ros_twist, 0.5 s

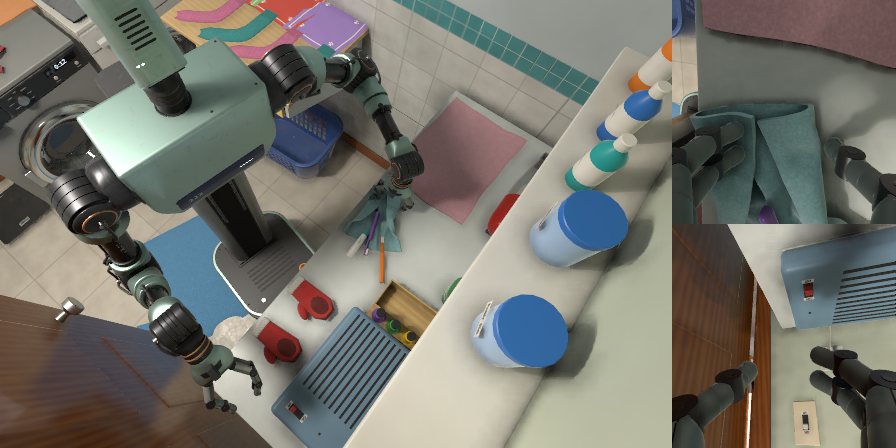R 510 -259 1094, 77 0 -64, 0 100 0, 45, tips 0 -32 145, 12 31 146, -12 30 146. L 318 413 882, -5 -2 -100, 96 27 -5, 69, tips 0 44 146, 12 -43 146, -12 -42 146. Base. Camera 611 -73 2033, -28 24 -93, 64 77 0

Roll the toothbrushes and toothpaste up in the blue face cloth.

right_twist: {linear: {x: 0.000, y: 0.000, z: 0.000}, angular: {x: 0.00, y: 0.00, z: 0.00}}
right_gripper: {position: 0.045}
right_thumb: {thumb_x: 0.000, thumb_y: 0.000, thumb_z: 0.000}
right_index: {index_x: 0.000, index_y: 0.000, index_z: 0.000}
right_middle: {middle_x: 0.000, middle_y: 0.000, middle_z: 0.000}
left_twist: {linear: {x: -0.001, y: 0.013, z: -0.002}, angular: {x: 0.00, y: -0.01, z: -0.05}}
left_gripper: {position: 0.086}
left_thumb: {thumb_x: 0.000, thumb_y: 0.020, thumb_z: 0.000}
left_index: {index_x: 0.000, index_y: -0.019, index_z: 0.000}
left_middle: {middle_x: 0.000, middle_y: -0.019, middle_z: 0.000}
cmd_vel: {linear: {x: 0.000, y: 0.000}, angular: {z: 0.000}}
